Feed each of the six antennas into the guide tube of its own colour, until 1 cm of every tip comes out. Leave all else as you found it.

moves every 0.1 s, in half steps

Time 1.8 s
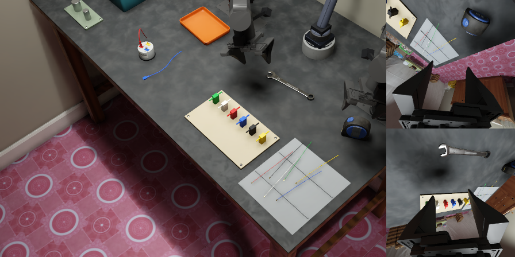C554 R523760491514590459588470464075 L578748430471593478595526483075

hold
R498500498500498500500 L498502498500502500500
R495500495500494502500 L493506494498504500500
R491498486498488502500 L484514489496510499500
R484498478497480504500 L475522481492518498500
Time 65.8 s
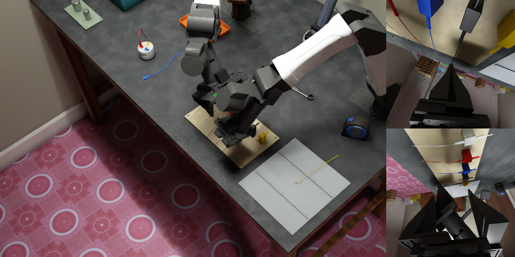C554 R497758449536581454579500562075 L499778428453587485567524430001

L527498526
L530498531
L531498529
L527500526
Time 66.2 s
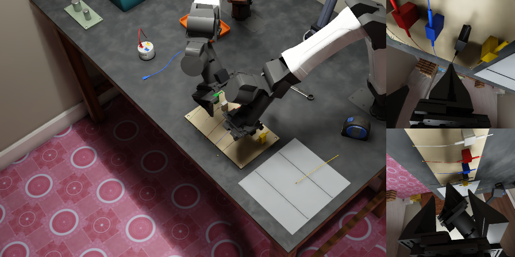C554 R497758449536581454579500562075 L505778434453587485567524430001

L522500521498500498500
L515500515
L508500510
L505502507
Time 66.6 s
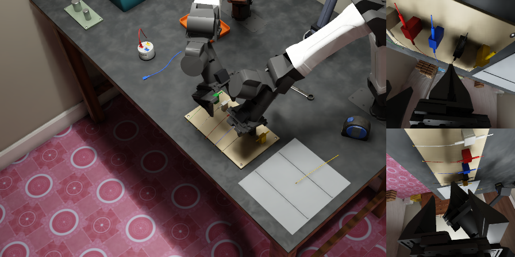C554 R497758449536581454579500562075 L507778436454587485567523430001

hold
hold
L500498500
L500498500500498502500
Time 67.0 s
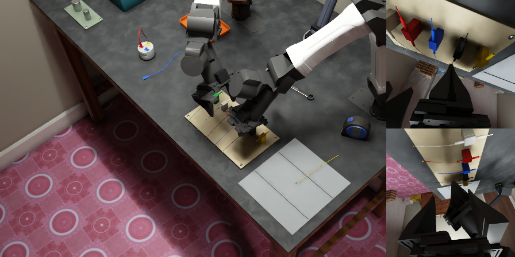C554 R497758449536581454579500562075 L508778437454587485567523430001

hold
hold
hold
hold
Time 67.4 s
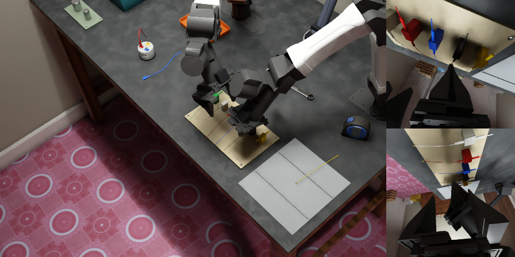C554 R497758449536581454579500562075 L508779437454587485568523430001

hold
hold
hold
hold
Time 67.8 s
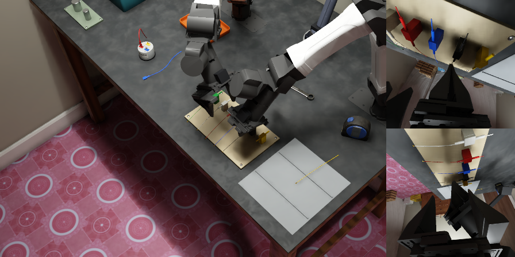C554 R497758449536581454579500562075 L508779437454587485568523430001

L498498500500500500508
hold
hold
L504494501
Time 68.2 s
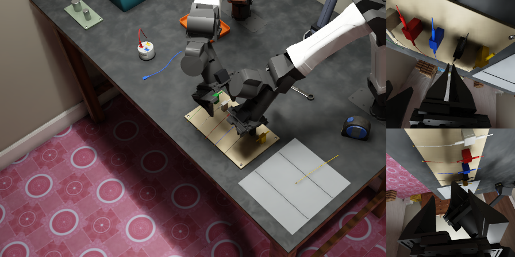C554 R497758449536581454579500562075 L508778437454587485568523430007

L512488500
L527478495
L545470491498502498500
L568474477499506494500
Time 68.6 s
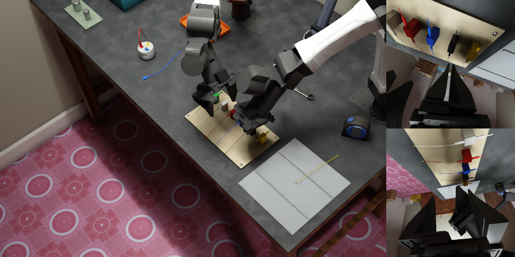C554 R497758449536581454579500562075 L513774435454587484567523430007

L586484467499508487500
L603494458499510485500
L605500456499512485493
L608504459499512484500
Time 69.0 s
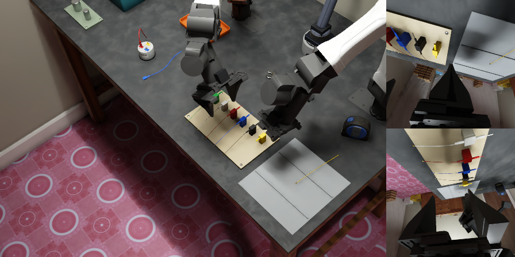C554 R497758449536581454579500562075 L532773427461591486564516425000

L606504463499512484500
L605510465499512484500
L601518464499510485509
L586528467500508490500
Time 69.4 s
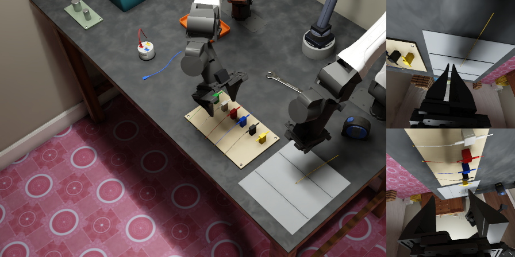C554 R497758449536581454579500562075 L551775420469594487560509421008

L567536471500506492500
L545536481
L525528487
L511516494
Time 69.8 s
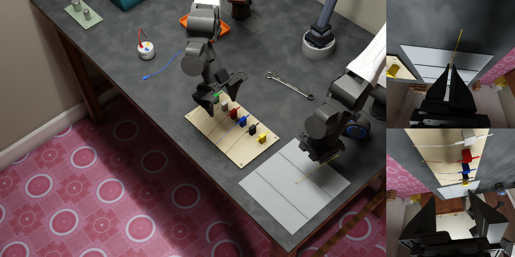C554 R497758449536581454579500562075 L558781416472595487559507420008

hold
L502502500
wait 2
L498504500
L498510498
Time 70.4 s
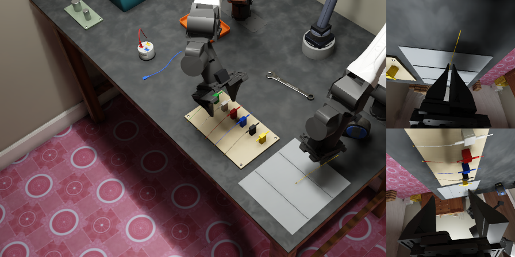C554 R497758449536581454579500562075 L559782416472595487559507420008

L497516495502502502500
L497520493
L497518495
L497516495500502500500
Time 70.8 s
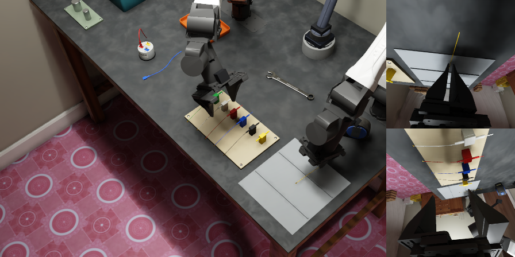C554 R497758449536581454579500562075 L559785415471595488559508419008

hold
hold
hold
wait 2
L500502500500500500497
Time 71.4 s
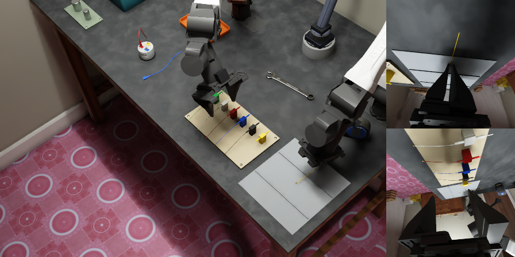C554 R497758449536581454579500562075 L558786415471595488558508419008

hold
hold
hold
hold
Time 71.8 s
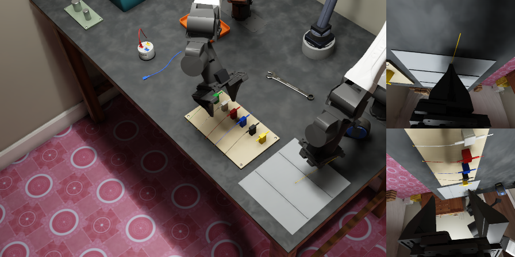C554 R497758449536581454579500562075 L558786415472595488558507419001

hold
hold
L498494502
L496480501
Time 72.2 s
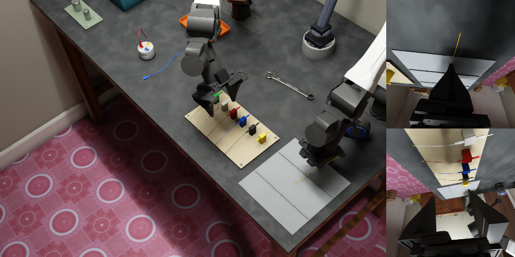C554 R497758449536581454579500562075 L558785415472595488558507419001

L485456501502500500500
L469438500504498501500
R504506499 L441428500508494502500
R509510494 L416434501512492502500
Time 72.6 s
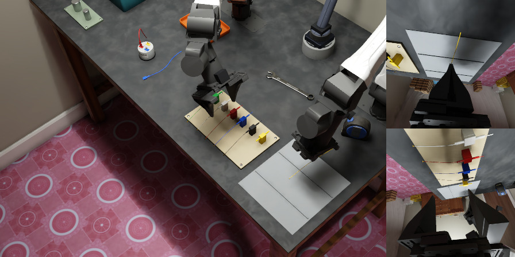C554 R497759448536582454579500562075 L551774415471595491560510421001

R515514485500500500500 L391452502514492501500
R521518476 L379476502514490501500
R524522470 L375490501514490501500
R527522469498500500500 L376496499514490501500
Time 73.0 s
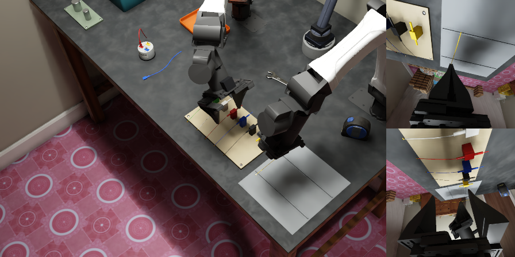C554 R501762444536581454579500562075 L529769415471596498564518426001

R522518474 L375498501514492501500
R514512480 L375504503512492502500
L387518505510494502500
L403534506
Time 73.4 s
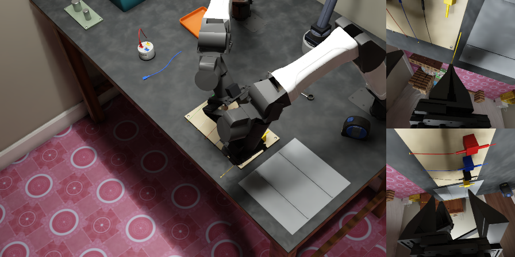C554 R504764441536581454578500562075 L506770415470595503567523430001

L438542514
L469542520502498500500
L498528522
L509516518
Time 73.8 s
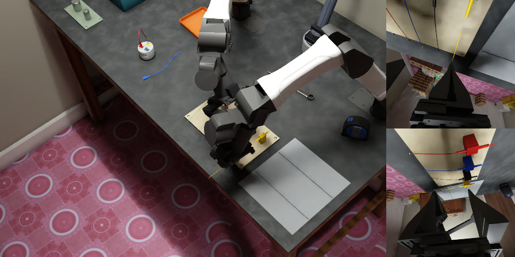C554 R504764441536581454578500562075 L501777419470595504568524431001

hold
hold
hold
hold
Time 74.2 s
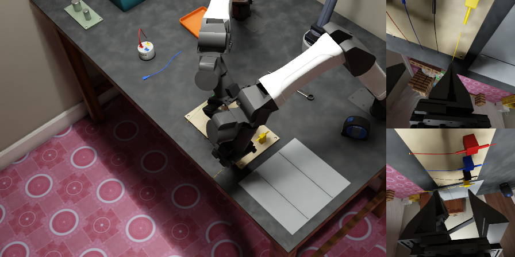C554 R504764441536581454578500562075 L502777419470595504568524431001

hold
hold
hold
L500498500
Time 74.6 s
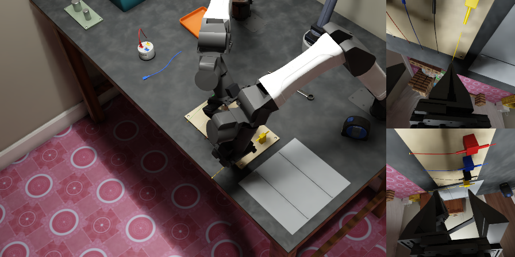C554 R504764441536581454578500562075 L502777419470595504568524431001

hold
hold
hold
hold
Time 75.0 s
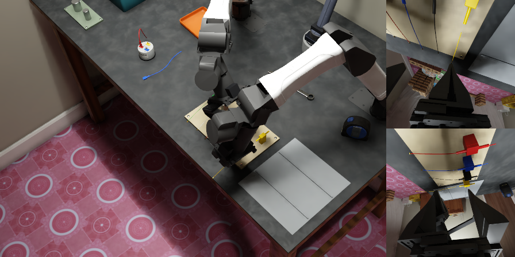C554 R504764441536581454578500562075 L502777419470595504568524431001

hold
L504498503
L505498505
L505498503
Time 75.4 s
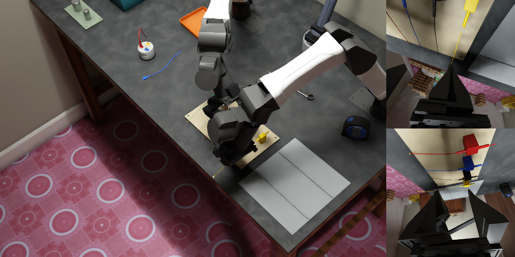C554 R504764441536581454578500562075 L503777420470595504568524431001

L505498503
hold
hold
hold
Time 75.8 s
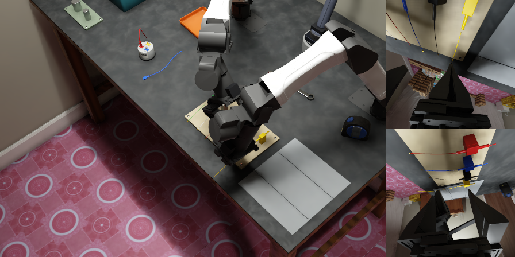C554 R504764441536581454578500562075 L504777420470595504568524431001

hold
hold
L500500500
L502500502
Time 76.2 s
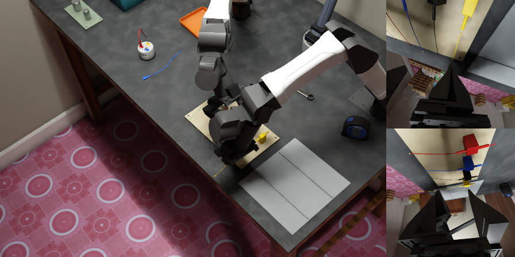C554 R504764441536581454578500562075 L504777420470595504568524431001

L504500503
L504500503
L504500503
hold
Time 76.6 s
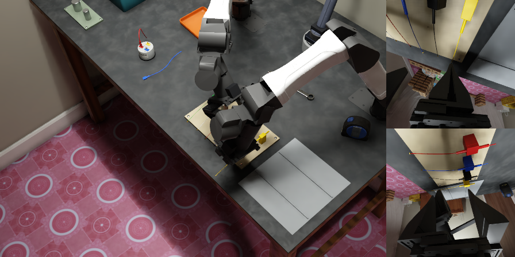C554 R504764441536581454578500562075 L505777421470595504568524431001

hold
hold
hold
L500498502
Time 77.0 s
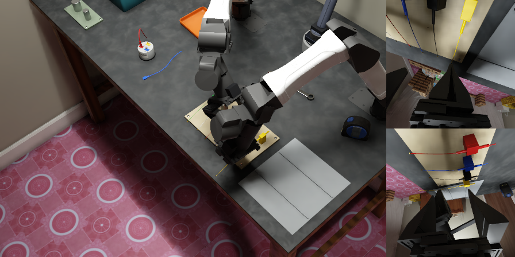C554 R504764441536581454578500562075 L505777421470595504568524431001

L503500505
L511500508
L520502514
L527500520498500500500
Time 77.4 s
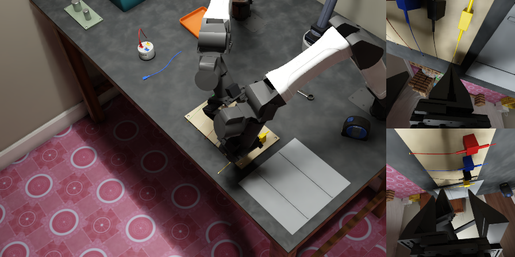C554 R504764441536581454578500562075 L507777423470595504568524431001

L532498525
L535498528
L535498528
L530498524
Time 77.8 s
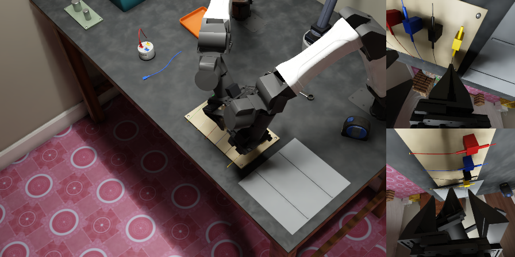C554 R504764441536581454578500562075 L514777428470595504568524431001

L522498521
L515500515
L512500511
hold
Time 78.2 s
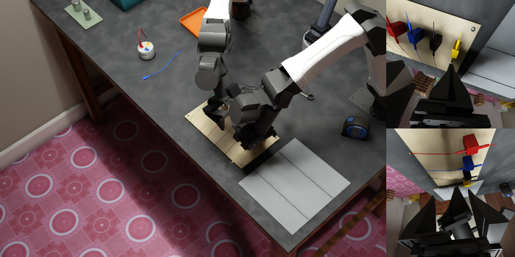C554 R504764441536581454578500562075 L516777431470595504568524431001

hold
hold
hold
hold
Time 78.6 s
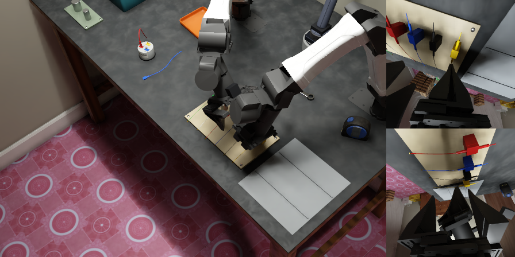C554 R504764441536581454578500562075 L516777431470595504568524431001

hold
L502498502
hold
L502498502
